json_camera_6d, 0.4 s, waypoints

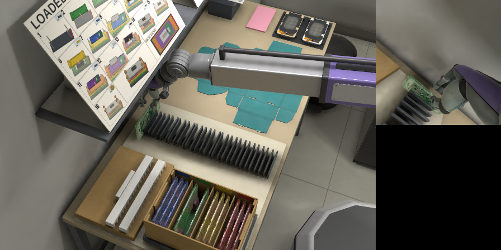R -131 -70 1465, 1 63 78, -93 -28 23, 16, tips 15 32 122, 23 63 123, 6 63 123, -9 31 79, -18 32 70. Base. Camera 1205, 0 -63 -77
{"arm": {"position": [-0.131, -0.070, 1.465], "rotation": [-0.364, 0.724, -0.586, -0.931, -0.279, 0.234], "gripper": 0.016, "thumb": [0.015, 0.032, 0.122], "index": [0.023, 0.063, 0.123], "middle": [0.006, 0.063, 0.123], "ring": [-0.009, 0.031, 0.079], "little": [-0.018, 0.032, 0.070]}, "base": [0.000, 0.000, 0.000]}

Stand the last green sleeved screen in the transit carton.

{"arm": {"position": [-0.133, -0.054, 1.485], "rotation": [-0.368, 0.723, -0.585, -0.930, -0.282, 0.236], "gripper": 0.007, "thumb": [0.015, 0.038, 0.122], "index": [0.024, 0.057, 0.122], "middle": [0.006, 0.057, 0.123], "ring": [-0.009, 0.031, 0.077], "little": [-0.018, 0.032, 0.070]}, "base": [0.001, 0.000, 0.000]}
